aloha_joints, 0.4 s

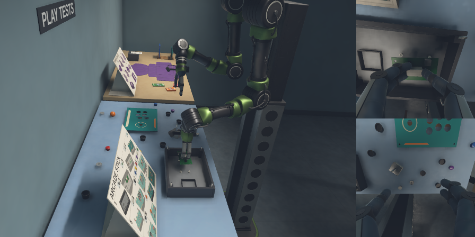R joints 0 -16 131 44 -112 103, 333 -151 252, 0 0 -100, 8 -100 0, 102, tips 0 -60 145, 12 59 147, -12 59 147. L joints 24 -17 103 37 -102 69, 327 260 84, 0 0 -100, 1 -100 0, 23, tips 0 20 145, 12 -16 146, -12 -23 147. Torso joints 844. Base. Camera 504 1313 820, -11 -88 -46, -99 8 8
[0.419, -0.288, 1.801, 0.645, -1.784, 1.211, 0.18, 0.000, 0.020, 0.145, 0.012, -0.016, 0.146, -0.012, -0.023, 0.147, 0.001, -0.282, 2.289, 0.761, -1.955, 1.805, 0.81, 0.000, -0.060, 0.145, 0.012, 0.059, 0.147, -0.012, 0.059, 0.147, 0.844, 0.000, 0.000, 0.000]

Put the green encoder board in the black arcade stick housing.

[0.417, -0.269, 1.721, 0.622, -1.773, 1.124, 0.06, 0.000, 0.012, 0.143, 0.012, -0.016, 0.146, -0.012, -0.008, 0.142, 0.000, -0.281, 2.289, 0.761, -1.955, 1.806, 0.81, 0.000, -0.061, 0.146, 0.012, 0.059, 0.147, -0.012, 0.059, 0.147, 0.844, 0.000, 0.000, 0.000]
